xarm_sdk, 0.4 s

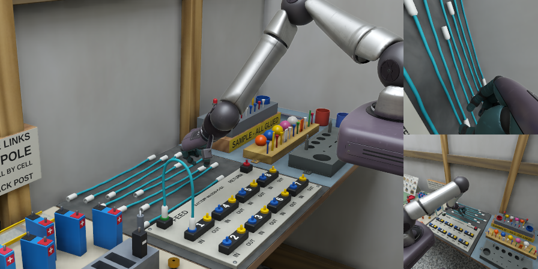R 597 -2 87, 7 -53 -85, 98 21 -5, 12, tips 15 28 125, 15 66 126, 7 43 74, -10 41 66, -21 39 60. Base. Camera -197 1218 714, 51 -79 -35, -83 -55 3
arm.set_servo_cartesian([596.8, -2.1, 87.2, -176.3, 32.1, 104.3])
arm.set_gripper_position(103)
arm.move_thumb(14.9, 27.8, 124.6)
arm.move_index(15.2, 65.7, 125.5)
arm.move_middle(6.6, 43.3, 74.0)
arm.move_ring(-9.7, 40.6, 65.7)
arm.move_little(-21.5, 38.8, 60.0)
base.move(0.0, 0.0, 0.0)

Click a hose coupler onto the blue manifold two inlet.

arm.set_servo_cartesian([577.8, -74.0, 54.3, -178.7, 47.6, 92.5])
arm.set_gripper_position(105)
arm.move_thumb(14.9, 27.3, 124.8)
arm.move_index(15.5, 64.7, 125.6)
arm.move_middle(6.6, 43.5, 73.4)
arm.move_ring(-9.7, 40.6, 65.5)
arm.move_little(-21.3, 38.6, 60.0)
base.move(0.1, 0.0, 0.0)
